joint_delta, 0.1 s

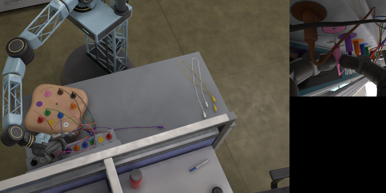R joints -3 96 94 50 -48 79 -160, 735 576 141, -48 60 -64, -85 -51 16, 4, tips 0 -15 157, 30 95 176, 0 12 160, -30 94 176. Torso joints 544. Base. Camera 952 1186 1811, -39 -28 -88, -67 74 6

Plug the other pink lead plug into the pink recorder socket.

R501501499502499498499496t500510494i500500500m500483490r500500500 B500500500
